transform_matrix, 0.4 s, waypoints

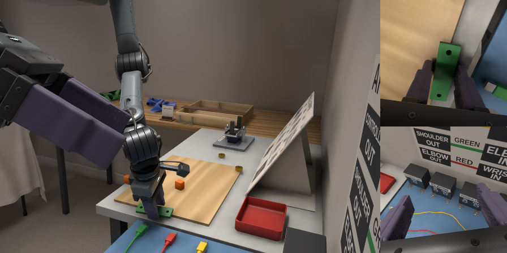R 374 -435 1178, 79 27 -55, 38 -92 9, 94. L 273 -31 841, 5 34 -94, -4 -94 -34, 35. Base. Camera 506 -677 1263, -22 94 -28, 97 23 3
right matrix: 0.483 0.375 0.791 0.374 0.275 -0.923 0.270 -0.435 0.831 0.086 -0.549 1.178; gripper: 0.094
left matrix: 0.998 -0.043 0.055 0.273 -0.059 -0.940 0.335 -0.031 0.037 -0.338 -0.941 0.841; gripper: 0.035
base: 0.000 0.000 0.000

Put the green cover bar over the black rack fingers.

right matrix: 0.483 0.375 0.791 0.374 0.275 -0.923 0.270 -0.435 0.831 0.087 -0.549 1.178
left matrix: 0.998 -0.043 0.055 0.273 -0.059 -0.941 0.334 -0.032 0.038 -0.337 -0.941 0.841; gripper: 0.000
